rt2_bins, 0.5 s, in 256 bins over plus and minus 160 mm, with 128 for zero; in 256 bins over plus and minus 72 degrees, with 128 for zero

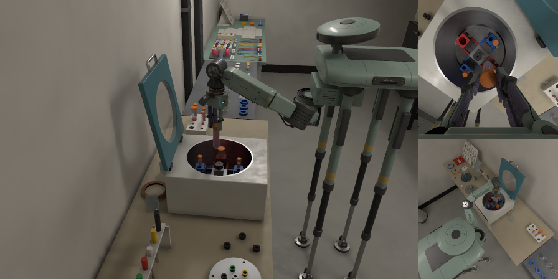R 641 257 330, 0 0 -100, 71 -70 1, 32. Base. Camera 501 1542 1036, 11 -85 -52, -99 -13 0

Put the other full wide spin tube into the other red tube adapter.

0 110 209 112 128 128 128 212 128 128 128
